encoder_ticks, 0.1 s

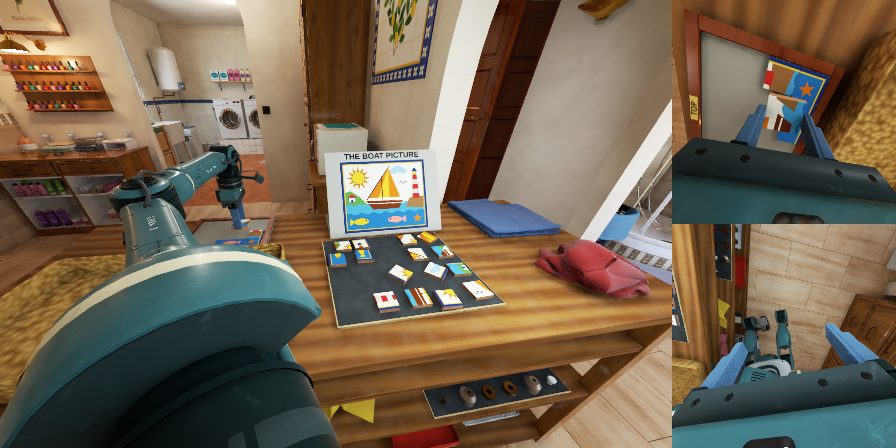R joints 161 37 -125 90 -38 107 -136, 357 -214 398, 0 0 -100, 0 -100 0, 110. L joints 79 103 -78 49 -88 93 -77, 165 786 84, 0 -2 -100, -39 -92 1, 49. Torso joints 349. Base. Head 57 30. Camera 79 76 442, 47 73 -50, 84 -55 0
3884,2465,631,3071,1621,3260,495,110,2947,3217,1162,2602,1043,3110,1176,49,349,0,0,2048,2696,2389

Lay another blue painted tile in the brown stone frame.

3884,2465,631,3072,1621,3260,495,110,2935,3179,1096,2517,1088,3050,1082,43,349,0,0,2048,2696,2389
